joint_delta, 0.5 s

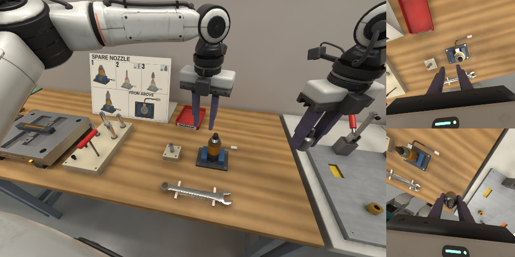R joints 108 31 -96 85 -75 95 -154, 503 -149 202, 0 0 -100, 49 -87 0, 37. L joints 111 26 -103 85 109 -89 -123, 499 122 189, -1 1 -100, 2 -100 -1, 36. Torso joints 375. Camera 148 28 500, 69 26 -68, 35 -94 0

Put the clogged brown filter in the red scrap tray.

R502505499503500503497465 L456427486441479543510500 T499
